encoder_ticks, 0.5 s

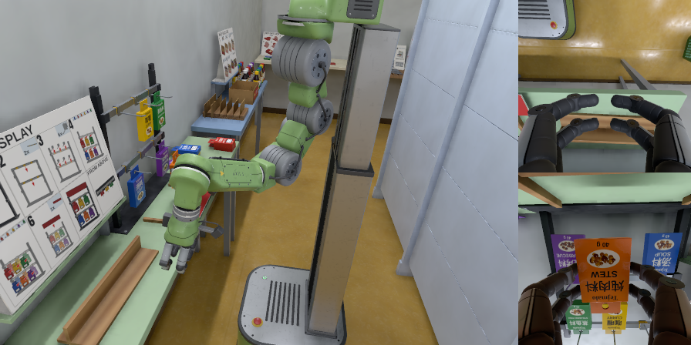R joints -59 -15 15 78 -76 -71 32, 476 46 128, 100 -1 -2, 1 100 -1, 65, tips 19 -41 147, 18 40 147, -18 40 146, -18 -41 147. L joints 55 -25 57 79 57 -133 -94, 322 482 112, 17 0 -99, 0 100 0, 15, tips 18 15 130, 18 -15 131, -18 -15 131, -18 16 131. Torso joints 736. Base. Camera 75 1075 698, 9 -88 -47, -99 -14 6
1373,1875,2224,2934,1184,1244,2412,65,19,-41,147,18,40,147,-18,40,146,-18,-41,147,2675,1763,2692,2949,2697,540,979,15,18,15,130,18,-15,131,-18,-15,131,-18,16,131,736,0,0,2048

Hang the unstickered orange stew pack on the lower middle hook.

1375,1940,2210,2874,1162,1248,2430,50,19,-26,145,18,17,143,-18,16,142,-18,-18,143,2675,1763,2693,2948,2698,539,979,14,18,15,130,18,-15,131,-18,-15,131,-18,16,131,736,0,0,2048
